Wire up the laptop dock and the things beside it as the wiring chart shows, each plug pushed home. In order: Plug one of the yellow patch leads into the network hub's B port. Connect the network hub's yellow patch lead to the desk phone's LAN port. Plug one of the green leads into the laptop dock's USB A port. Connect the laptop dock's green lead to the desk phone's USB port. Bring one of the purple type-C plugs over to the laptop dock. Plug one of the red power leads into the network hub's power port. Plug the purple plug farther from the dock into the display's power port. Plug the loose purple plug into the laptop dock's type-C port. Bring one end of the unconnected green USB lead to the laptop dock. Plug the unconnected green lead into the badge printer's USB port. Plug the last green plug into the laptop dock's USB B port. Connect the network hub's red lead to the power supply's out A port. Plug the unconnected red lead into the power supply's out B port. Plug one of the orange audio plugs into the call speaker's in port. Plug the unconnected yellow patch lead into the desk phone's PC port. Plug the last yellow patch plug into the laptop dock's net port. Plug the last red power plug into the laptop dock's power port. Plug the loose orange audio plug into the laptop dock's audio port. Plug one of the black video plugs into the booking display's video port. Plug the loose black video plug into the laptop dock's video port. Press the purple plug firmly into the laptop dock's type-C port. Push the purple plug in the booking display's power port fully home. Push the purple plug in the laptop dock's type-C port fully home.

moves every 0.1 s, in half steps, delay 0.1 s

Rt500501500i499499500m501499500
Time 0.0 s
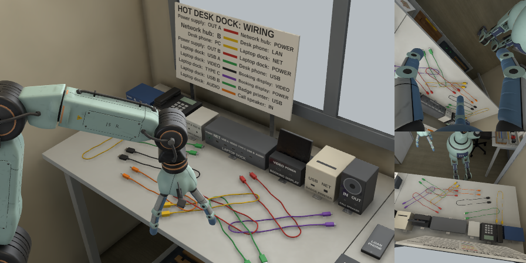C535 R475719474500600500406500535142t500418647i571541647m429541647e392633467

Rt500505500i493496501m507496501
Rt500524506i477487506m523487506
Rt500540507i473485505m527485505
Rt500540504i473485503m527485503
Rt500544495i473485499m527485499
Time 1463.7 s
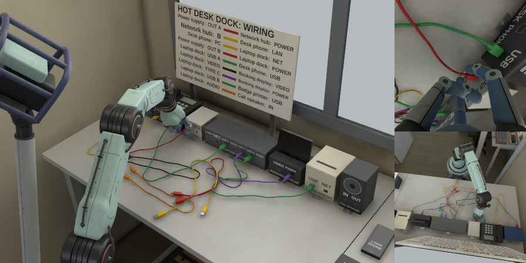C535 R465782646518596521563472573026t500528602i515509647m485509647e431702552

hold
hold
hold
hold
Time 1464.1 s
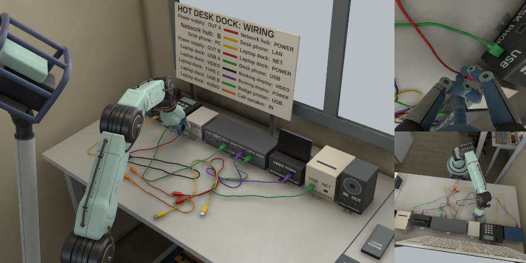C535 R465782646518596521563472573017t500528602i508505647m490505647e431703552

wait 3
R501500502
R504498502
R505498504
R506500506
R507500508
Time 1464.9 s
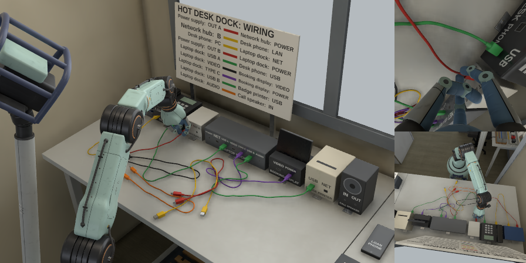C535 R465782646518596521563473573016t500529602i508503647m490504647e431703552

R507498508m502502499
R507498508i498504500m503506500
R509500508i497507500m504510500
R512500512i496510500m505514501
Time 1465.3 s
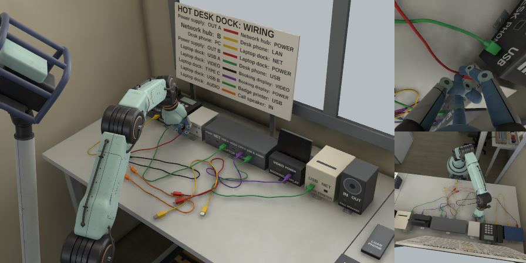C535 R466782647518596520563473573015t500529602i508501646m491501646e432704553

R513500514i495514500m506518501
R514500515i494518500m505521502
R513500514i492519500m504521502
R513498514
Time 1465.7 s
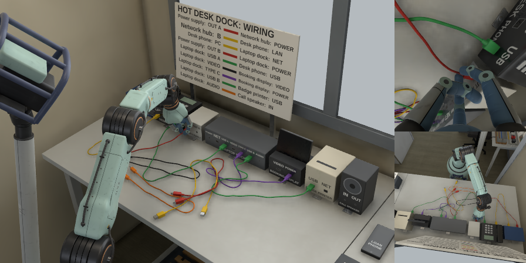C535 R467782648517596520563474573015t500529602i508502646m491502646e432706555

hold
Ri499504500m502505500
Ri498506501m502508501
R511500510i498509501m503512501
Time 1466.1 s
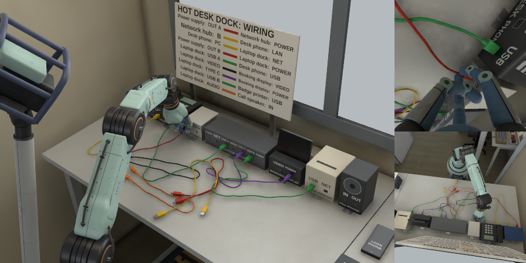C535 R467782649517597520563474573014t500528602i508501646m490501646e432707555

R498500497i497515502m504520502
R489500485i496521503m503522503
R488500484i495521502m503522502
R490500487
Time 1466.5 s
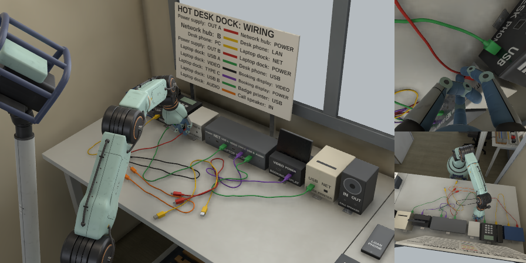C535 R466782647518596520563473573018t500529602i508507648m491507647e432704553

R496500493
Ri500485496m501485497
R503498501i500481495m502480495
hold
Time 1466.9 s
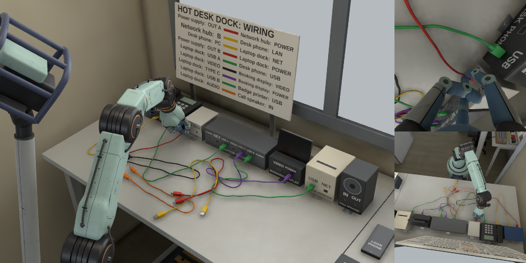C535 R465782645518596521563473573027t500529602i507515649m490516649e431702551

Rm502492497
Ri507504499m493504500
Ri507508500m493509501
Ri507508501
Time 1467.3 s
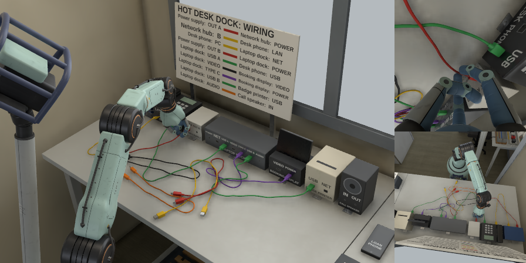C535 R465782645518596521563473573016t500528602i510501645m490500645e431702551

Rm497506501
hold
hold
hold
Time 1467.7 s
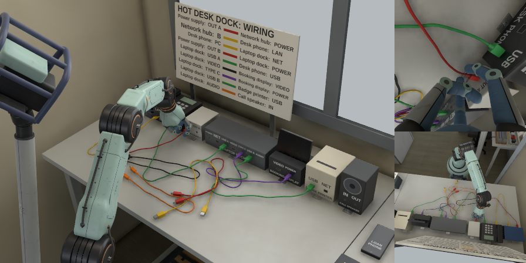C535 R465782645518596521563472573028t500529602i517509646m484509646e431702551

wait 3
R498482497
R493462492
R485456483i500501500
R478460474
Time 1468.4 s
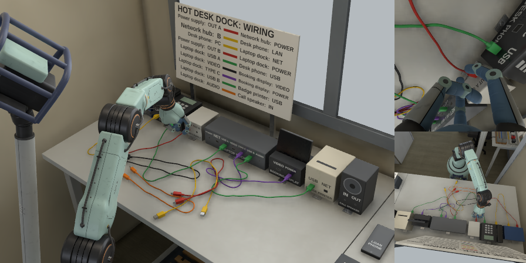C535 R464778644518596521563472573028t500529602i517509646m484509646e430700549

R473464465500498500500
R472468456500496500500
R476472451498492501500
R488478451497486502500
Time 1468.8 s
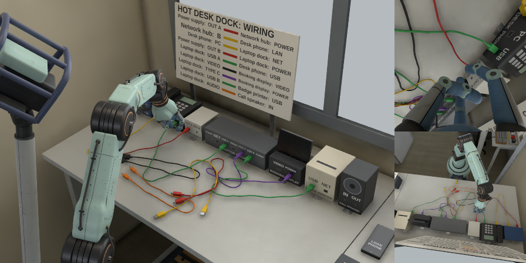C535 R458770637518596522561472574028t500528602i517510646m484509646e427692540

R499484450497480502500
R509488448497476502500
R519492449497470502500
R526496450497466502500
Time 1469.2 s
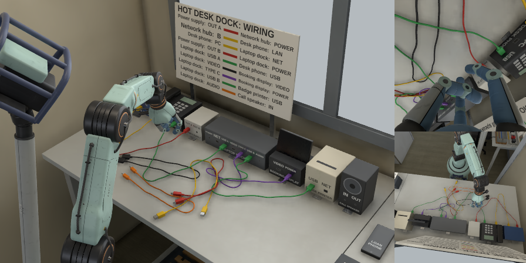C535 R457766626514596523550474582028t500529602i517510646m484509646e426686530

R534500450496462500500
R539502452496460500500
R540506454496460500500
R538508455496460500500
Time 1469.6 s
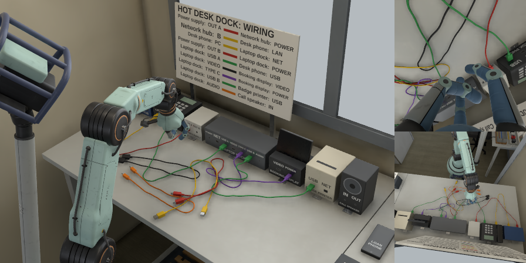C535 R464766615506597523526476594028t500528602i517510646m484509646e427683523

R535508457497462502500
R530506460498464501500
R526506462497464499500
R523506464497468499500
